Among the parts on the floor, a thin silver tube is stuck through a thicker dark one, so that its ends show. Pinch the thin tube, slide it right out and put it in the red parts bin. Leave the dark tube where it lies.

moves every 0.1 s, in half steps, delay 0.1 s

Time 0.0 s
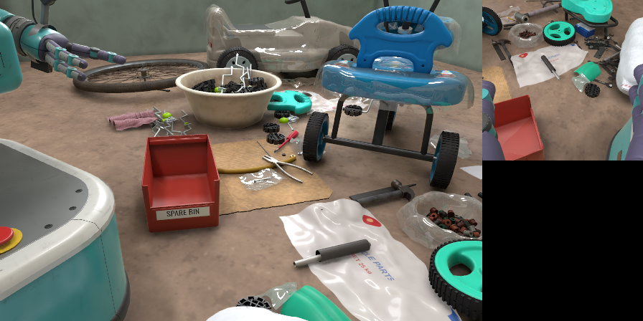C526 R442537406595527481483492402106t500437622i510562623m490562623e387456420

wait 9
R503500499t500501500i500499500m500499500
R511506497501498503500t500509500i500491500m500491500
R523514493501494506500t500512500i500488500m500488500
R541524490499492509500t500511500i500489500m500489500
R556532485497492512500t500509499i500490499m500490499
R570540482497490517500t500507499i500490497m500490497
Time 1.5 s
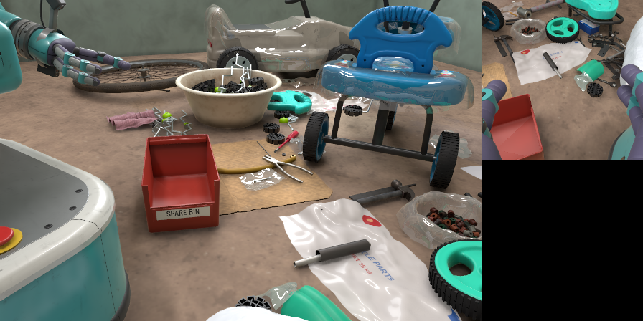C526 R448540405594531485487491401087t500449623i510550624m490550624e396458422

R576544479497490520500t500506500i500489494m500489494
R578544480497490520500t500506498i500487488m500487488
R575544481497490520500t500507495i500488488m500488488
R573544482497490520500t500507493i500489491m500489491
R573542482497490517500t500508490i500490496m500490496
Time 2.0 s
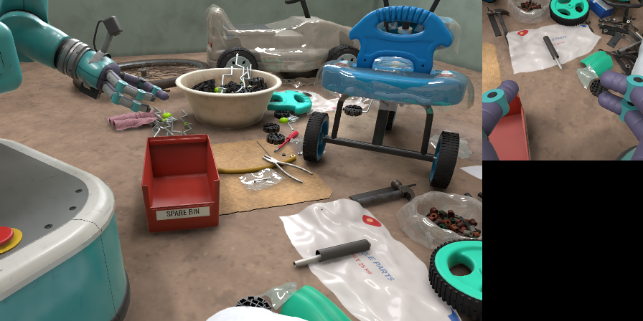C526 R468552400588546491497487401058t500459620i510531612m490531612e425462419

R575542481497490517500t500511490i500490499m500490499
R576542479496490518500t500509493i500495500m500495500
R579544479495490520500t500507496i500495500m500495500
R584548479495490520500t500505499
R586548478492490521500t500505500
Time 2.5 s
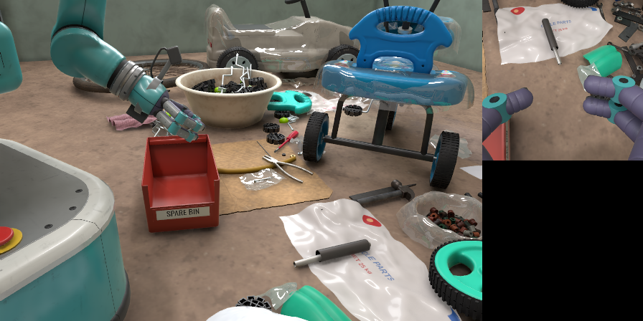C526 R488564395580560495508482402035t500472608i510521609m490521609e451465403

R586548478492490521500t500506500i500500499m500500499
R586550478493490519500t500507499i500498499m500498499
R588550479495490520500t500503500i500499500m500499500
R585548480497490520500t500502499i500497499m500497499
R581546480500488519500t500505497i500494498m500494498
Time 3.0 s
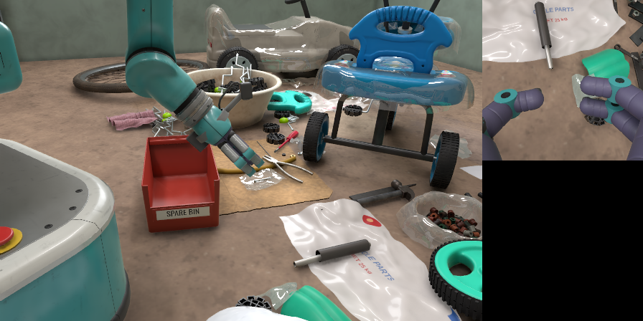C526 R511578390568573497520478404025t500479608i510519609m490519609e466472386

R574542480501488517500t500501500i500501500m500501500
R564536484502490515500
R547526489504492512500t500498502
R531518491504494509500i500502501m500502501
R517508496
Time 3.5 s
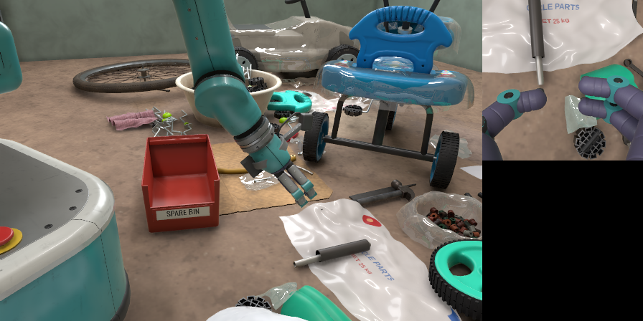C526 R527587386558582504530483406024t500480608i510519609m490519609e471480374

hold
hold
hold
hold
R500502500
R500510500e500510500
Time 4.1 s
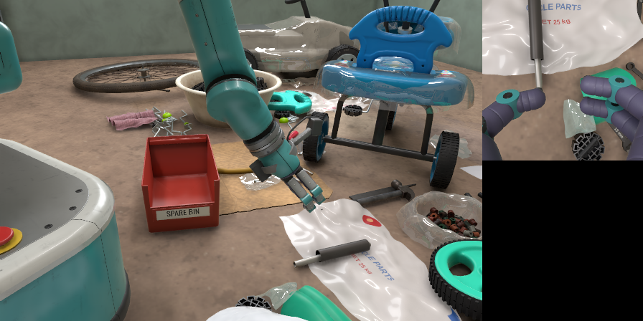C526 R528588385557582505531484406025t500480608i510519609m490519609e471481374

R500524500e501522498
R500538500e501538498
R500550500e501550498
R500558500e498558499
R500552500e498552499
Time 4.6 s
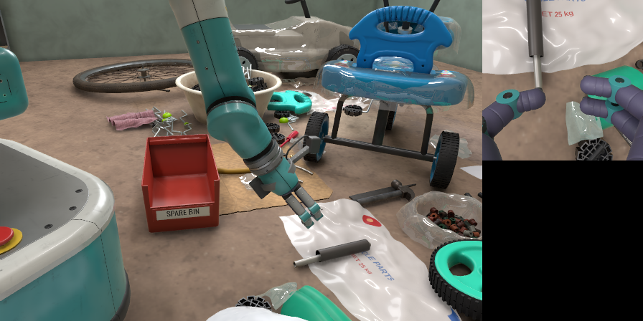C526 R528599385556582505531484406025t500480608i510519609m490519609e471492374

R500538500e500538500
R500538500e501538498
R500540500e501540498
R500540500e501538498
R500530500e503528499
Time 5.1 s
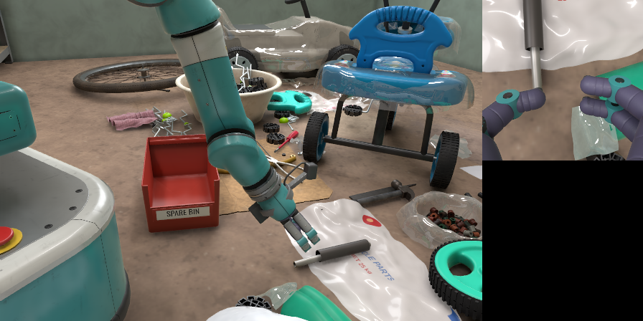C526 R528610385557582505531484406025t500480608i510519609m490519609e471503374

hold
hold
hold
hold
hold
R503512507501500503500
